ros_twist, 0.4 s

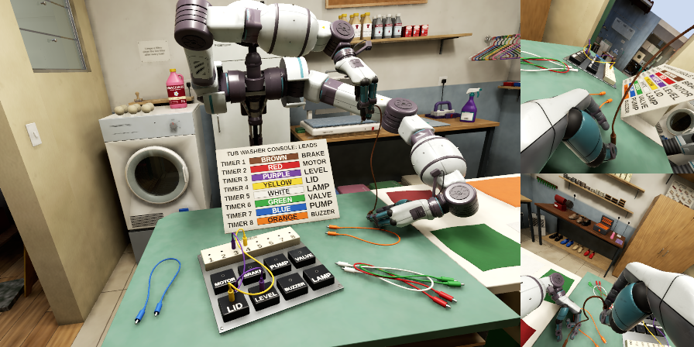R 607 285 386, 0 14 -99, 100 -1 0, 0, tips 22 45 153, 24 72 155, 9 56 78. L 613 345 28, -81 -37 -46, -47 88 12, 17, tips 22 -32 153, 23 -84 154, 9 -54 93. Base. Camera 1442 -127 536, -93 8 -35, 11 99 -7

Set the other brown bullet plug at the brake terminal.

right_twist: {linear: {x: 0.000, y: 0.000, z: 0.000}, angular: {x: 0.00, y: 0.00, z: 0.00}}
right_gripper: {position: 0.000}
right_thumb: {thumb_x: 0.000, thumb_y: 0.000, thumb_z: 0.000}
right_index: {index_x: 0.000, index_y: 0.000, index_z: 0.000}
right_middle: {middle_x: 0.000, middle_y: 0.000, middle_z: 0.000}
left_twist: {linear: {x: -0.022, y: -0.010, z: -0.002}, angular: {x: 0.22, y: 0.06, z: -0.07}}
left_gripper: {position: 0.017}
left_thumb: {thumb_x: 0.000, thumb_y: 0.000, thumb_z: 0.000}
left_index: {index_x: 0.000, index_y: 0.000, index_z: 0.000}
left_middle: {middle_x: 0.000, middle_y: 0.000, middle_z: 0.000}
cmd_vel: {linear: {x: 0.000, y: 0.000}, angular: {z: 0.000}}
